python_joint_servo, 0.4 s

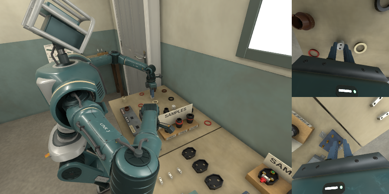R joints 98 79 -118 139 -104 76 -85, 284 -282 50, 0 0 -100, -54 -84 0, 18. L joints 87 34 -102 86 -92 76 -137, 511 166 30, 1 0 -100, -17 -99 0, 21. Torso joints 337. Base. Camera 103 -684 598, 33 79 -53, 90 -43 -8
right.servo_j([1.716, 1.372, -2.052, 2.427, -1.812, 1.327, -1.489])
right.gripper.move(0.018)
left.servo_j([1.513, 0.589, -1.783, 1.499, -1.608, 1.320, -2.389])
left.gripper.move(0.021)
torso.move(0.337)
base.move(0.000, 0.000, 0.000)

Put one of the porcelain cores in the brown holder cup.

left.servo_j([1.521, 0.596, -1.780, 1.515, -1.605, 1.329, -2.355])
left.gripper.move(0.014)
